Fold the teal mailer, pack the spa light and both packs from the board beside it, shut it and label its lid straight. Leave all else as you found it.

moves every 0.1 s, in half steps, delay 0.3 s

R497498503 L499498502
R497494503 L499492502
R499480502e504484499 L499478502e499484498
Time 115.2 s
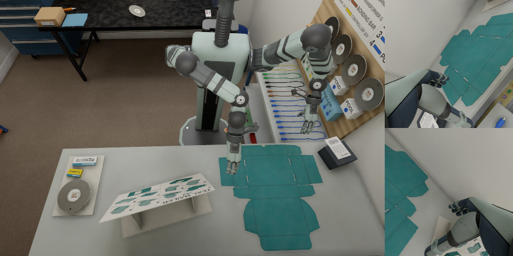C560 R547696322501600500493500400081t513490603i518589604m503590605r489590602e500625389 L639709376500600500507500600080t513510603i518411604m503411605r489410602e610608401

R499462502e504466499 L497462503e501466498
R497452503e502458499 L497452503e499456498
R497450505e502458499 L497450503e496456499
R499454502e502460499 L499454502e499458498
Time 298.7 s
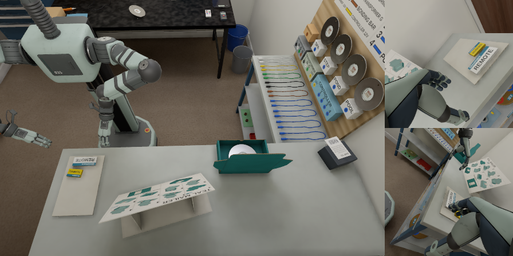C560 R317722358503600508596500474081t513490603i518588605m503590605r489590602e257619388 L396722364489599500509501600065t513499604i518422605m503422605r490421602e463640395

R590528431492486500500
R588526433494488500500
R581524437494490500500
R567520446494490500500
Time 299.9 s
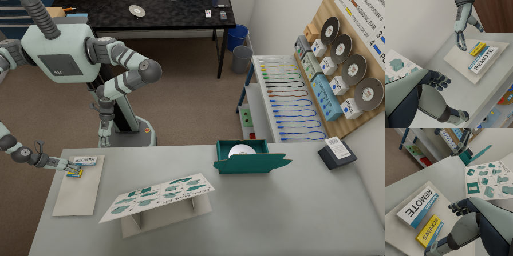C560 R354734328500600500600500491081t513490603i518588605m503590605r489590602e294637365 L397722364489599500509501600065t513499604i518422605m503422605r490421602e463640395

R496500499
hold
R497498503
hold
hold
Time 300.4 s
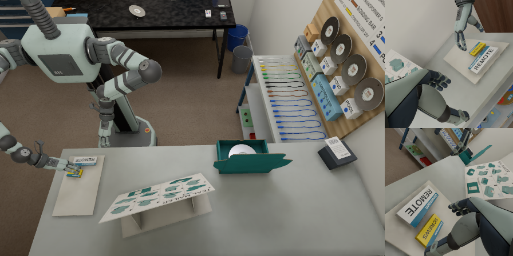C560 R354734327500600500600500491081t513490603i518588605m503590605r489590602e293638365 L397722364489599500509501600065t513499604i518422605m503422605r490421602e463640395

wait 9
R500516500
R501536498499498498500
R501544498
R499540498500498500500
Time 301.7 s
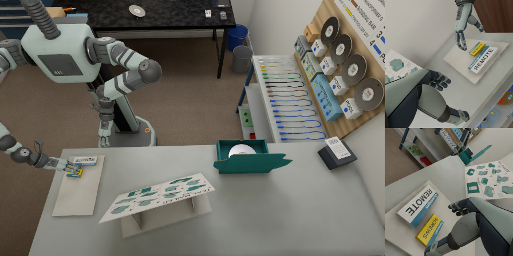C560 R353734327500600500600500491081t513490603i518588605m503590605r489590602e293637365 L397722364489599500509501600065t513499604i518422605m503422605r490421602e463640395

R500534500
R499528502
R499520502
R499514502
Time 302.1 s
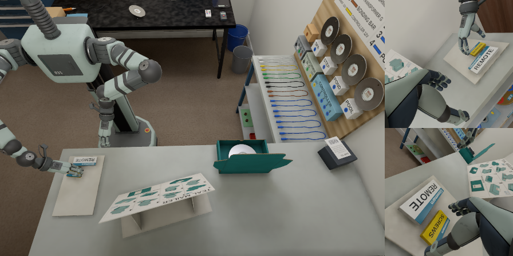C560 R354743326500600500600500493081t513490603i518588605m503590605r489590602e295645364 L397722364489599500509501600065t513499604i518422605m503422605r490421602e463640395

R499508502
hold
hold
hold
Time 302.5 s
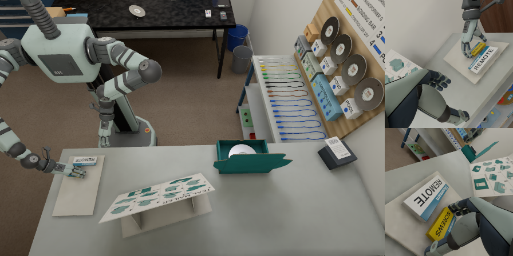C560 R354748326500600500600500493081t513490603i518588605m503590605r489590602e297649364 L397722364489599500509501600065t513499604i518422605m503422605r490421602e463640395

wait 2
Rt500505501i500499500m500498500r500499500
Rt500510501i500495500m500495500r500496500
Rt500513501i500492500m500492500r500492500
Rt500508501i500492500m500488501r500490500
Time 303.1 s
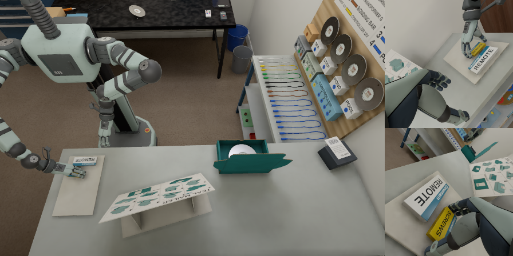C560 R354748326501600499600499493081t513490603i518588605m504590605r489590602e297650364 L397722364489599500509501600065t513499604i518422605m503422605r490421602e463640395

Rt500507500i500493499m500486500r500489500
Rt500504501i500502500m500495501r500496500
Rt500514501i500499501m500499501
Rt500522500i500493502m500501501r500498500
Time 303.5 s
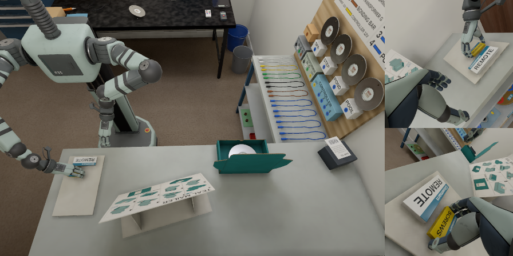C560 R354748326501600499600499493070t513500604i518580606m503585605r489581602e297650364 L397722364489599500509501600065t513499604i518422605m503422605r490421602e463640395

Rt500525498i500488501m500498500
Rm500496500r501495500
R499500502
R499474502
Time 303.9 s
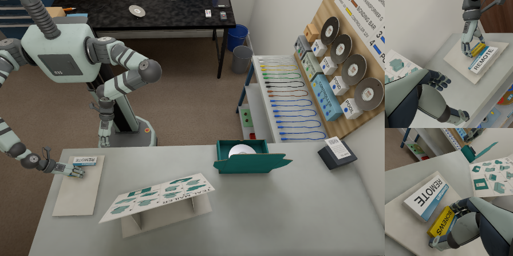C560 R354748326501600499600499493066t514503605i518582606m504582605r489581602e297650364 L397722364489599500509501600065t513499604i518422605m503422605r490421602e463640395

R497440503i499487502r500494501
R488426510500502500500e473444508 L494498502
R475434520502504499500 L492498502
R446444542504508499500 L484498496499498498500
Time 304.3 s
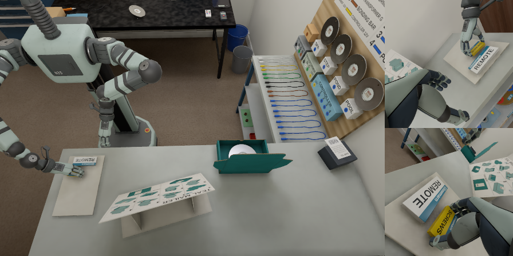C560 R354744326500600500600500493065t514504605i518582605m503582605r490581602e296648364 L397722364489599500509501600065t513499604i518422605m503422605r490421602e463640395

R416450566506514498500 L476500489
R392456583508516498500 L466502483499498498500
R380460593510518499500 L459502481501496496500
R388468591510518499500 L456502478501496496500
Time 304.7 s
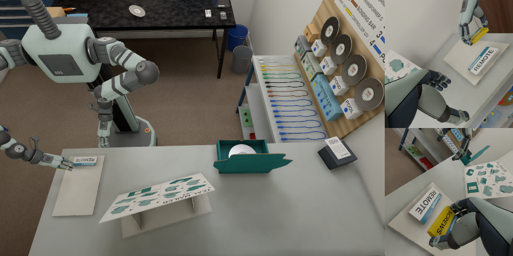C560 R346730333500600501599500488065t514504605i517582606m503582605r489581602e287634367 L395722363490599500509501600065t513499604i518422605m503422605r490421602e460639392

R401476581508516500500t499522498i500487501 L453504475499496496500
R432484557506510500500 L449510472499496496500
R466492531504504499500 L446512468501494496500
R487498512 L436524461500492494500e406522460
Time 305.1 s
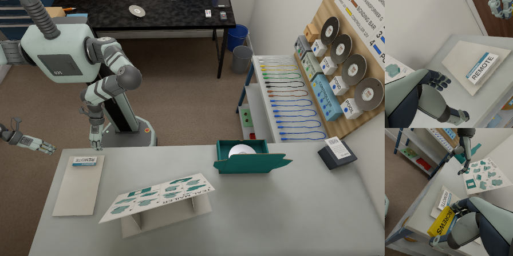C560 R321723352503600507597499474065t514504605i517582606m503582605r489581602e265621380 L386723358492600500506501600065t513499604i518422605m503422605r490421602e447635382

L421538453500492494500e392536462
L419542454500492494500e393536472
R501498502 L428538462498494494500e411538483
L456524478
